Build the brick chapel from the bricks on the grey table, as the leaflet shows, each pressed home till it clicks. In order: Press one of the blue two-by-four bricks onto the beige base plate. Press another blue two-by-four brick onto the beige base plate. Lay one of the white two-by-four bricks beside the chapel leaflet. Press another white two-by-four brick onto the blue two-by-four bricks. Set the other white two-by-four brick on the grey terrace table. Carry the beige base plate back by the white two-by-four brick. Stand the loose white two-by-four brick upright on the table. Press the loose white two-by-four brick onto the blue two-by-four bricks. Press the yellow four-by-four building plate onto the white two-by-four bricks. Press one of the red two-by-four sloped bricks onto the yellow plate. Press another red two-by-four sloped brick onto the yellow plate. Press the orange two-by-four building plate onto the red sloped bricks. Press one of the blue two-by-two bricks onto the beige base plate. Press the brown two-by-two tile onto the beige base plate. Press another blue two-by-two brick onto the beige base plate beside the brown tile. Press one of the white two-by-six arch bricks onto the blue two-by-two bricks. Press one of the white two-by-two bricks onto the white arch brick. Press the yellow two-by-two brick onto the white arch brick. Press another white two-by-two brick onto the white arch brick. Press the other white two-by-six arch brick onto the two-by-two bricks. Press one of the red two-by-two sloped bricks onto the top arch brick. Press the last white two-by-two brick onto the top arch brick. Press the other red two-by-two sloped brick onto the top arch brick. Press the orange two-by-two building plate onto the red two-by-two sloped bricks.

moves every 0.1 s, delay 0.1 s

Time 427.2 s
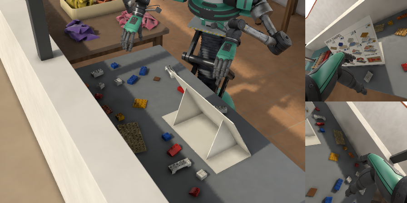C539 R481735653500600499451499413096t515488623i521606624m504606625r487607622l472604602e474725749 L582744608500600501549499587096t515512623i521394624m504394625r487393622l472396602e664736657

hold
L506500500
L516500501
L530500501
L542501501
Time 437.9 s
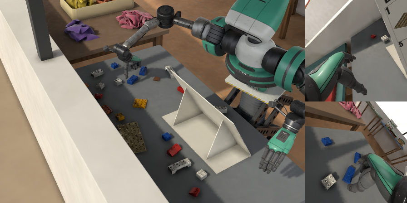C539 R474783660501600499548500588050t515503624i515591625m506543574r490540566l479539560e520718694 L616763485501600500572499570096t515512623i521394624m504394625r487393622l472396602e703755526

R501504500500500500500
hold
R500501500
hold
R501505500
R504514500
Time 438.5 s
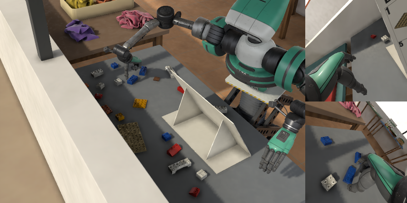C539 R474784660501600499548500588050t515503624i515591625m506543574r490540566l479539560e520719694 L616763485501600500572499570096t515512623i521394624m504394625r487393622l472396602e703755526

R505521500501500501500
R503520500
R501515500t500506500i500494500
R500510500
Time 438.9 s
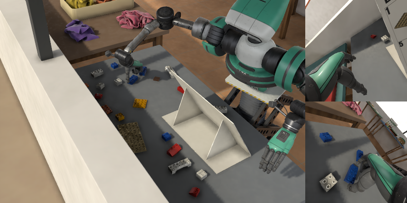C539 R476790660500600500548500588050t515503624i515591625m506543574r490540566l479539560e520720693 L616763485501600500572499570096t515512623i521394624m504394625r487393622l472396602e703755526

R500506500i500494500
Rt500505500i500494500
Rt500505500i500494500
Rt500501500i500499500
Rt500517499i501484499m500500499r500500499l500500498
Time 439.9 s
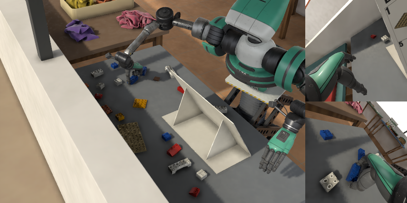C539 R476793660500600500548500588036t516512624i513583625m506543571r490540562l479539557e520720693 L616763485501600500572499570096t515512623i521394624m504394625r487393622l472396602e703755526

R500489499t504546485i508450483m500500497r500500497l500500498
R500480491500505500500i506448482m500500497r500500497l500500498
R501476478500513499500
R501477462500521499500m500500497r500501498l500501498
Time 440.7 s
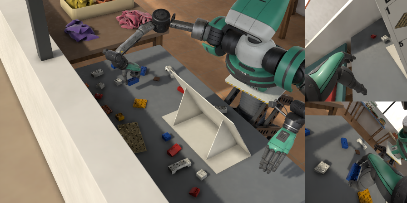C539 R476781636503600500581498558036t516514624i513585624m506543564r491541558l479541552e514716678 L616763485501600500572499570096t515512623i521394624m504394625r487393622l472396602e703755526

R501497437499536499500
R502498437498535499500t502545485m500501499r500501499
R502499437498535499500
R501500437498536499500
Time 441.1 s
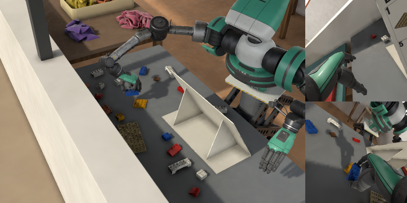C539 R477779610505600497599496512036t515514624i513585624m506545562r490542556l478541551e511717660 L616763485501600500572499570096t515512623i521394624m504394625r487393622l472396602e703755526

R501501438498536500500
R501501438497536500500
R502501438497536500500
R502501438497536500500
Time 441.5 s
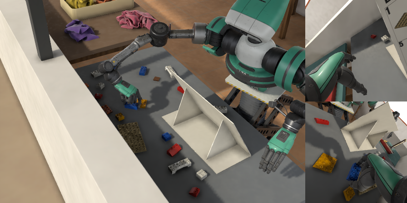C539 R478779585504600493593494463036t515514624i513585624m506545562r490542556l478541551e511720650 L616763485501600500572499570096t515512623i521394624m504394625r487393622l472396602e703755526

R502502437497536501500
R501503437497536501500
R501504437497536502500
R502506441497534502500e503494485
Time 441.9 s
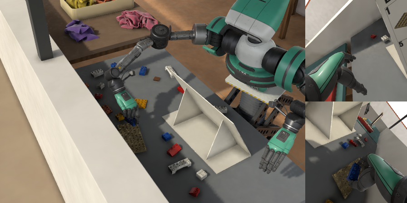C539 R479780559500599490563492423036t515514624i513585624m506545562r490542556l478541551e512720645 L616763485501600500572499570096t515512623i521394624m504394625r487393622l472396602e703755526

R502507448497530502500e505492484
R501510460498524502500t502544485r500501499
R500513474498516502500
R499514487499508502500
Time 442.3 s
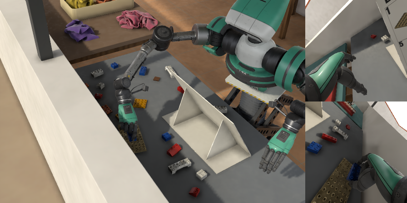C539 R480782539495599489530491405036t514514624i513585624m506545562r490543556l478541551e514718637 L616763485501600500572499570096t515512623i521394624m504394625r487393622l472396602e703755526

R498511496499503501500
R498506500
hold
hold
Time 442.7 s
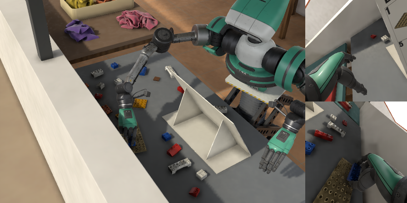C539 R480786537493599488526490404036t513514624i513585624m506545562r490543556l478541551e514720635 L616763485501600500572499570096t515512623i521394624m504394625r487393622l472396602e703755526

hold
R500508502499500501500
R500515503498500501500
R500515503498500501500
R500508501
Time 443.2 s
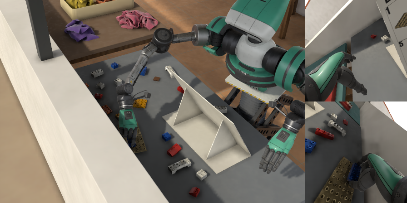C539 R480789537493599487526489404036t512514624i513585624m506545562r490543556l478541551e514721636 L616763485501600500572499570096t515512623i521394624m504394625r487393622l472396602e703755526

R499504500
R498503499
R498503498
R499503497501500500500
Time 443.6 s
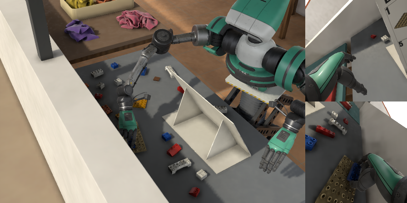C539 R479790538492599486526488404036t513514624i513586624m506545562r490543556l478541551e514722636 L616763485501600500572499570096t515512623i521394624m504394625r487393622l472396602e703755527

R499503496504500498500
R498503496507500496500
R498503496508500495500
R498504496507500496500
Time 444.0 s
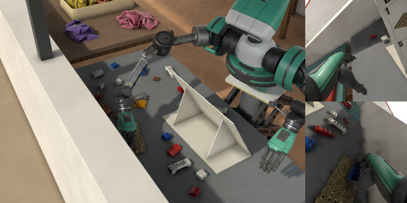C539 R479791537495599491525492404036t513514624i513586624m506545562r490543556l478541551e516723631 L616763485501600500572499570096t515512623i521394624m504394625r487393622l472396602e703755527

R499508498
R500512499502500499500
R501516500
R501519500
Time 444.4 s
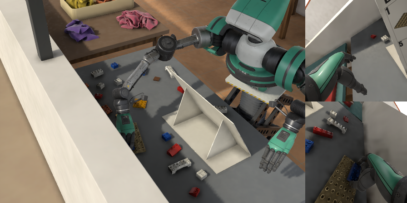C539 R478791536498600496525497403036t512514624i513585624m506545562r490543556l478541551e518726625 L616762485501600500572499570096t515512623i521394624m504394625r487393622l472396602e703754527

Rt507546485i508450485
R500518501
hold
hold
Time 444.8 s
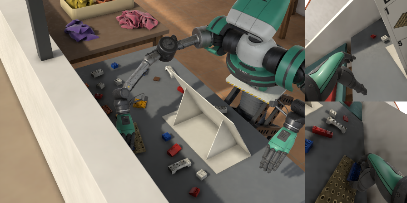C539 R478792536498600497524497403037t513514624i514585624m506545562r490543556l478541551e519726624 L617762485501600500572499570096t515512623i521394624m504394625r487393622l472396602e703755527

R502519501
R502521501
hold
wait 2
R502511501t502525496i502473497
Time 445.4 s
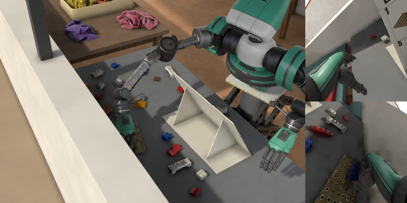C539 R478792536497600497524498403037t513514624i515585624m506545562r490543556l478541551e519726624 L617762485500600500572499570096t515512623i521394624m504394625r487393622l472396602e703755527

R502502501t500501500i500500501
R501500501t500499500i500501500
Rt500499500i501502500
Rt500499500i501501500
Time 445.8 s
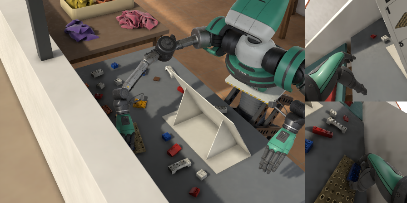C539 R478792536499600498525498403040t513511624i514587625m506545562r490543556l478541551e518725625 L616763485501600501572499570096t515512623i521394624m504394625r487393622l472396602e703755526

Rt500498500i500502500
Rt501490499i500507500m500499504r500498504l500500503
Rt501493500i500505500m500498507l500499503
Rt501496500i500501500m500499508r500498507l501498506
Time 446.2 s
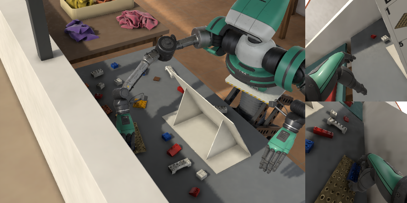C539 R478791536499600497525498403048t514506624i515592625m506544564r490542557l478541552e518725625 L616762485501600500572499570096t515512623i521394624m504394625r487393622l472396602e703755526

Rt501501501i500497501m500499507r500499505l500499504
Ri500495501m500500505r500500504l500500503
R501502500r500500502l500500502
Rm500500502r500500502
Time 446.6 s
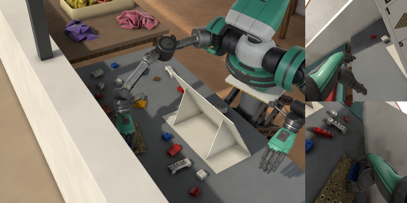C539 R478791536499600497525498403047t515505624i515590625m506543573r490541563l478540557e518725625 L616762485501600500572499570096t515512623i521394624m504394625r487393622l472396602e703755526

R500502501r500500502l500500502
Rm500500501
Rr500500501l500500501
R500498500l501499501
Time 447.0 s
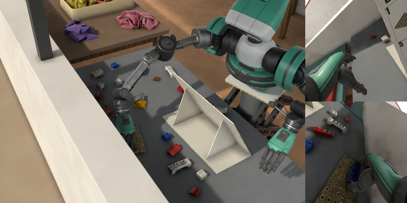C539 R478792536499600497525498403046t515505625i515588626m506543574r490541566l478540559e518725625 L616763485501600500572499570096t515512623i521394624m504394625r487393622l472396602e703755526

R500492500
R500486499501500500500t500504500i500495500
R498484497502500499500t500510500i500490500
R497488495502500499500t500511500i500489500
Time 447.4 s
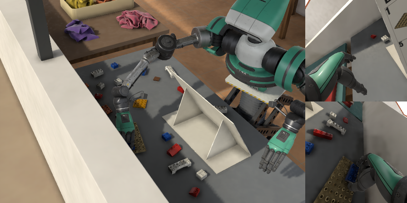C539 R478788536499600498525499403043t515507625i515586626m506543574r490540566l479539560e518724625 L616763485501600500572499570096t515512623i521394624m504394625r487393622l472396602e703755526

R498495497t500510500i500489500
Rt500509500i500495500
Rt500502500i500495500
Rt500502500i500496500
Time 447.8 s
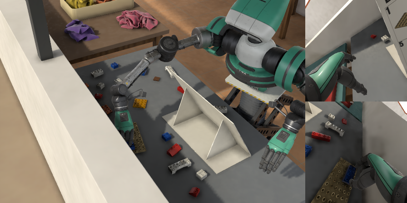C539 R478785535500600500525500403025t515519625i515575626m506543574r490540566l479539560e520724621 L616763485501600500572499570096t515512623i521394624m504394625r487393622l472396602e703755526

Rt500504500
Rt501506499i501494499
Rt501520495i502481495m500500497r500500498l500500498
R500502500t501516496i502484496m500500498
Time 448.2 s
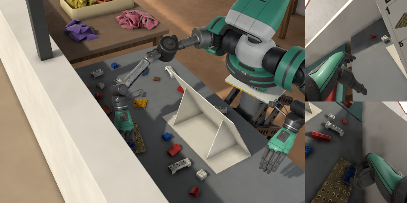C539 R478785535500600500525500403018t515523624i516569625m506543574r490540566l479539560e520724621 L616763485501600500572499570096t515512623i521394624m504394625r487393622l472396602e703755526

R500504500t500505499i500496499m500500499r500500499l500500499
R501509500t499489503i498512503m500500502r500500501l500500501
R501514500t499485503i498516503r500500502
R500517501
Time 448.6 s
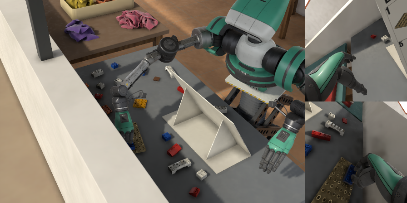C539 R478787535500600500525500403009t515529623i516563624m506543573r490540565l479539559e520725621 L616763485501600500572499570096t515512623i521394624m504394625r487393622l472396602e703755526

R500520501t500491501i499511502
R500521501503500500500t500489502i499513503
R500521499508499501500t500487503i499515503
R500520499509499501500t500486503i498517503
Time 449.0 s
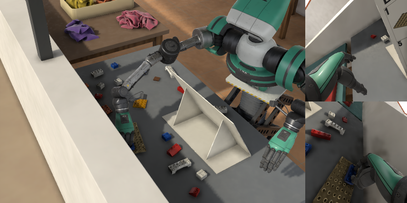C539 R478788535499600500524500403008t515530622i516562623m506543574r490540566l479539559e522727619 L617762486500600500572500570096t515512623i521394624m504394625r487393622l472396602e703754527

Rt500485502i498520503
R499521503502500499500t500485502i498524504
R498521505498500498500t500484502i498527504
R499520505497500498500t500483502i498530504
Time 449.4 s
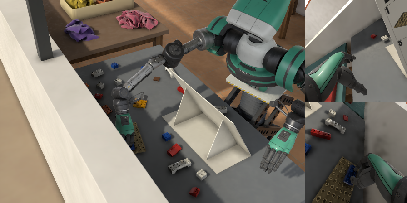C539 R478788534498600504525504403009t515527623i516560623m506543574r490540566l479539559e525729614 L617762485500600500572499570096t515512623i521394624m504394625r487393622l472396602e703755527

Rt500480502i497531503
Rt500478502i497532502
Rt500476502i497534501
R499521501t500474501i497536500
Rt501472501i497538500
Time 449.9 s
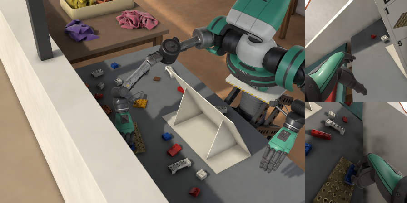C539 R478788535499600500524500403008t515530623i516562624m506543574r490540566l479539559e522727619 L617762486500600500572500570096t515512623i521394624m504394625r487393622l472396602e703755527

Rt501471501i497540499
Rt501470501i497542499
R499517501t501470502
R500509501501500500500t501469502
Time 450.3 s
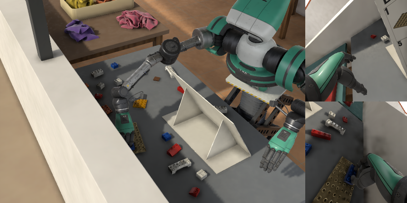C539 R478788535499600500525500403009t515529622i516563623m506543574r490540566l479539559e522727619 L617762486500600500572500570096t515512623i521394624m504394625r487393622l472396602e703755527

R500505500t502468502
R500505501t502467501
R500506500t501481500
R500499500t499513500i500492501
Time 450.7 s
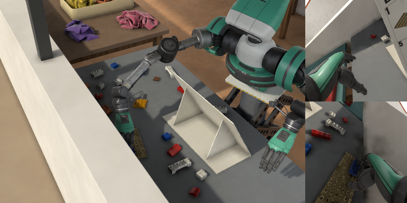C539 R478788535499600500525501403054t516503625i513599624m506543574r490540566l479539559e520725621 L616763485501600500572499570096t515512623i521394624m504394625r487393622l472396602e703755526

R501495500t499522500i501482503
R500493501t499519500i501475503
R500494501i502478501
hold
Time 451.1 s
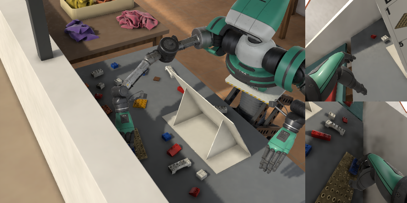C539 R478787535499600501525501403033t515517624i514587626m506543574r490540566l479539559e520724621 L616762485501600500572499570096t515512623i521394624m504394625r487393622l472396602e703755526

Rt500502500
hold
hold
R501501498499500502500t500493500i500507500
R502501495498500505500t500487500i500512500
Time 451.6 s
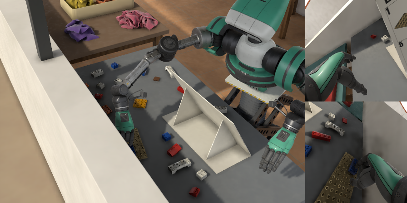C539 R478786535499600501525501403022t515521624i515573626m506543574r490540566l479539559e520724621 L616762485501600500572499570096t515512623i521394624m504394625r487393622l472396602e703755526

R504500491497499509500t500483500i500517500
R505500488497498512500t500487500i500513500
R505500487496498513500t500492500
R505501487496499512500
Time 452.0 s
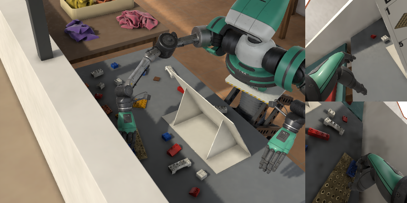C539 R479785531488599497526500403045t515506625i515589626m506543574r490540566l479539559e519720624 L616762485501600500572499570096t515512623i521394624m504394625r487393622l472396602e703755526

R504501490497499510500
R503500492497499508500
R502501495498499506500
R501501497
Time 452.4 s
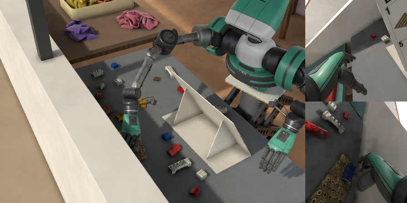C539 R480785526473596492527500404050t515502625i515591626m506543574r490540566l479539559e519716625 L616763485501600500572499570096t515512623i521394624m504394625r487393622l472396602e703755526

R500501499500500502500
R500501500
hold
hold
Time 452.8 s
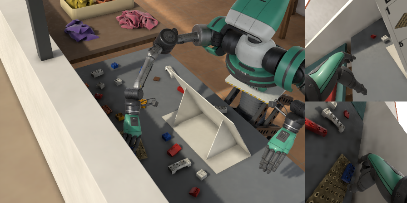C539 R480785526470595491528500404050t515502625i515591626m506543574r490540566l479539559e519716625 L616763485501600500572499570096t515512623i521394624m504394625r487393622l472396602e703755526

R501505500
R501510499
R501514499
R500515500t500502500i500499500
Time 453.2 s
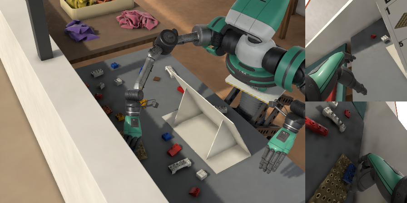C539 R480787525470595492528500404050t515502625i515591626m506543574r490540566l479539559e519717625 L616763485501600500572499570096t515512623i521394624m504394625r487393622l472396602e703755526

R500512500t500504500i500496500
R500508500
Rt500504500i500496500
Rt500504500i500496500
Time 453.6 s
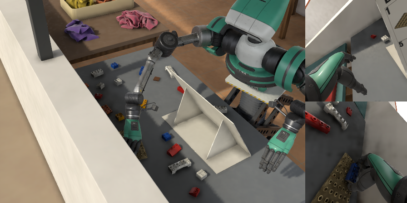C539 R480791525470595491528500404045t515505625i515588626m506543574r490540566l479539559e519719624 L616763485501600500572499570096t515512623i521394624m504394625r487393622l472396602e703755526

Ri500496500
Rt500503500i500496500
Rt500503500i500501500
Rt501516499i501484499m500500499r500500499l500500499
Rt502534494i503466493m500500497r500500497l500500498
Rt504547486i505452484l501500497
Rm500500497r500500497
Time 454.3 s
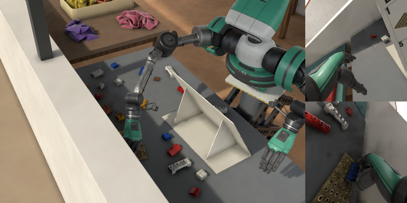C539 R480791525470595491528500404038t515511625i515583626m506543572r490540564l479539558e519719624 L616763485501600500572499570096t515512623i521394624m504394625r487393622l472396602e703755526

Rt504548484i505452483m500500497r500500497l501501497
Rm500500497
R500500501t506546485m500500497r500500497l500500498
R500496500i505448482m500500497r500500497l500500498
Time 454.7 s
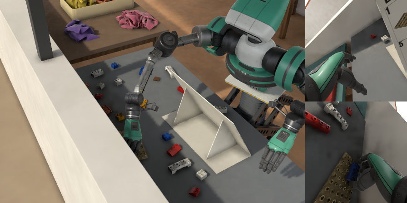C539 R480791525470595491528500404035t514514624i516586625m506543569r491540561l479540555e519719624 L616763485501600500572499570096t515512623i521394624m504394625r487393622l472396602e703755526

R500490500
R501485501t505543486m500500497r499501497l500501498
R500481509e497482510
R500479518500499500500e494479521
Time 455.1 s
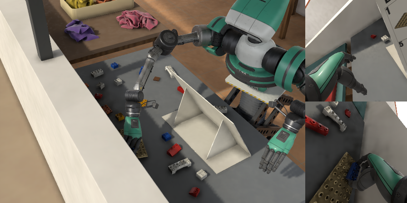C539 R480787526470595491528500404035t516514624i514585625m506543565r490541558l479540552e519717625 L616763485501600500572499570096t515512623i521394624m504394625r487393622l472396602e703755526

R500481531500499499500t503544485m500501498r500501499l500501499e490479533
R501486541500498499500e488484544
R503494547500497499500e488492551
R504498548500497500500i507448483m500501499r500501499e490498551
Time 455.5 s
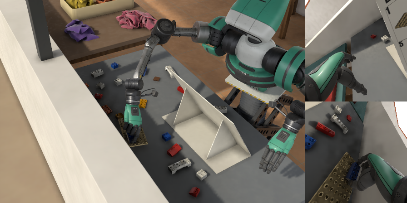C539 R480780539470595490530500405036t516514624i514585625m506544563r490542557l478541551e515709637 L616763485501600501572499570096t515512623i521394624m504394625r487393622l472396602e703755526

R506501548501497500500e493504552
R508501547501497499500e496507550
R511503547501497499500e500510552
R512502546500497499500t502544486r500501500e503512551
